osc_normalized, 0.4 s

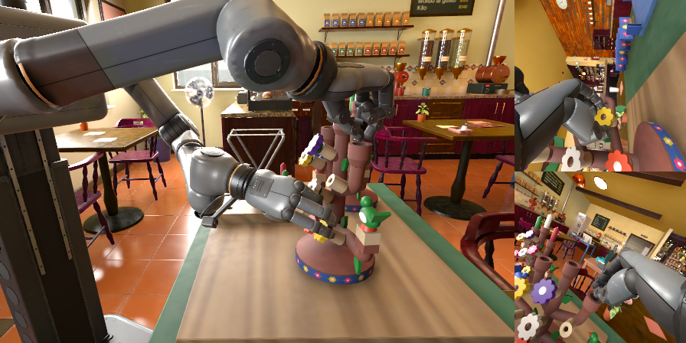R 785 39 292, 19 50 -84, 62 61 50, 0, tips 16 41 123, 24 52 125, 6 50 124, -13 41 62. L 737 17 131, 72 44 -54, -68 63 -38, 29, tips 16 -21 123, 26 -69 125, 6 -65 124, -14 -43 56. Base. Camera 824 -410 369, -41 86 -31, 91 42 -2

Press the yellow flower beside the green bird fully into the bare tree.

[0.000, 0.000, 0.000, 0.000, 0.000, 0.000, 1.00, 0.000, 0.000, 0.000, 0.000, 0.000, 0.000, 0.000, 0.000, 0.000, 0.001, 0.007, -0.007, 0.000, 0.000, 0.000, 0.000, 0.000, 0.000, 0.38, -0.030, 0.206, 0.069, 0.013, -0.127, 0.037, 0.000, -0.092, 0.032, 0.000, 0.000, 0.000, 0.000, 0.000, 0.000]
